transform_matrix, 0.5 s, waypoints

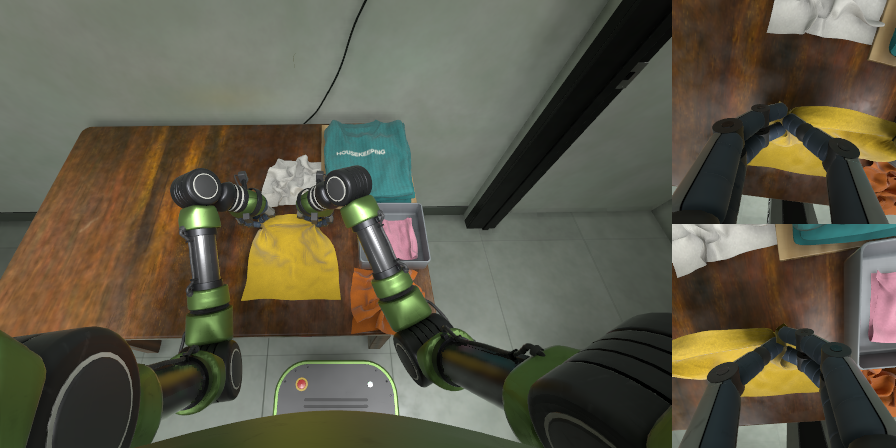R 521 50 146, 21 2 -98, -3 -100 -2, 0, tips 0 -9 146, 12 3 147, -12 3 147. L 518 206 152, 22 0 -98, 14 -99 3, 0, tips 0 7 145, 12 -5 146, -12 -5 147. Base. Head 0 60. Camera 100 1 859, 50 0 -87, 0 -100 0
right matrix: 0.978 -0.030 0.207 0.521 -0.034 -0.999 0.017 0.050 0.207 -0.024 -0.978 0.146; gripper: 0.000; thumb: 0.000 -0.009 0.146; index: 0.012 0.003 0.147; middle: -0.012 0.003 0.147
left matrix: 0.965 0.138 0.221 0.518 0.140 -0.990 0.004 0.206 0.219 0.028 -0.975 0.152; gripper: 0.000; thumb: 0.000 0.007 0.145; index: 0.012 -0.005 0.146; middle: -0.012 -0.005 0.147
base: 0.000 0.000 0.000
head: -0.001 1.049

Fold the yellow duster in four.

right matrix: 0.938 -0.136 0.320 0.562 -0.148 -0.989 0.013 0.052 0.315 -0.059 -0.947 0.218; thumb: 0.000 0.003 0.140; index: 0.012 -0.007 0.142; middle: -0.012 -0.007 0.142
left matrix: 0.933 0.149 0.327 0.562 0.163 -0.986 -0.017 0.210 0.320 0.069 -0.945 0.220; thumb: 0.000 -0.004 0.140; index: 0.012 0.003 0.143; middle: -0.012 0.005 0.143
head: 0.002 1.049
